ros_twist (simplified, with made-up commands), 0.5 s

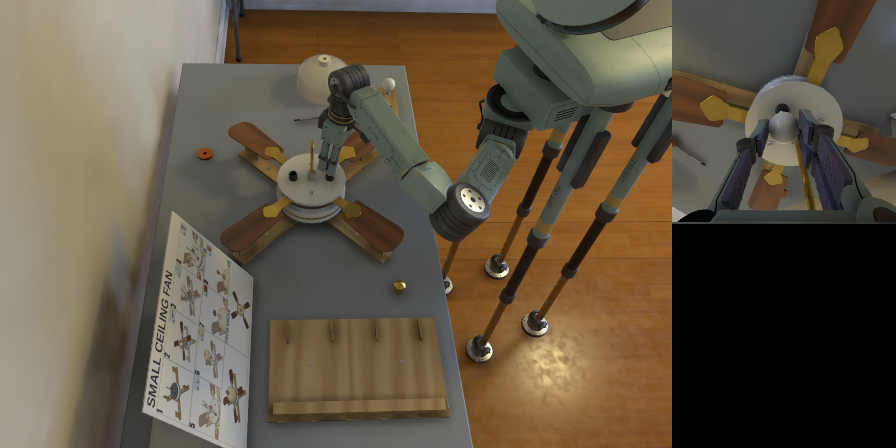R 631 -114 943, 10 -4 -99, 74 67 5, 36. Base. Camera 1072 823 2042, -27 -54 -79, -92 39 5

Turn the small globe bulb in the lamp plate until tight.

twist: {linear: {x: -0.002, y: 0.000, z: 0.000}, angular: {x: -0.20, y: 0.02, z: 1.53}}
gripper: {position: 0.051}
cmd_vel: {linear: {x: 0.000, y: 0.000}, angular: {z: 0.000}}
